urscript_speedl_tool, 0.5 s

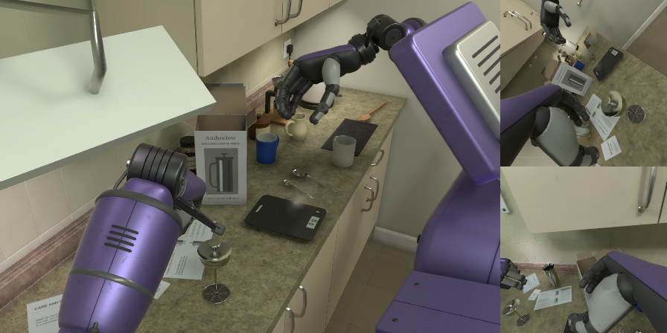R 144 538 1238, -35 73 -59, -86 -1 51, 72, tips 26 33 218, 37 131 219, 7 131 219, -22 132 213, -48 136 191. L -183 686 856, -33 93 14, -29 4 -96, 71, tips 27 -33 217, 42 -130 219, 11 -130 219, -17 -71 115, -37 -68 104. Camera 875, 0 50 86, 100 -1 0

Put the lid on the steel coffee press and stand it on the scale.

speedl(in_tool([-0.009, -0.019, 0.008, 0.03, 0.21, -0.02]), a=5) # right
rq_move(145) # right
set_thumb([0.000, 0.000, 0.000]) # right
set_index([0.000, 0.000, 0.000]) # right
set_middle([0.000, 0.000, 0.000]) # right
set_ring([0.000, 0.000, 0.000]) # right
set_little([0.000, 0.000, 0.000]) # right
speedl(in_tool([0.137, -0.061, -0.085, 0.09, 0.51, 0.42]), a=5) # left
rq_move(148) # left
set_thumb([0.000, 0.000, 0.000]) # left
set_index([0.000, 0.000, 0.000]) # left
set_middle([0.000, 0.000, 0.000]) # left
set_ring([0.000, 0.000, 0.000]) # left
set_little([0.000, 0.000, 0.000]) # left
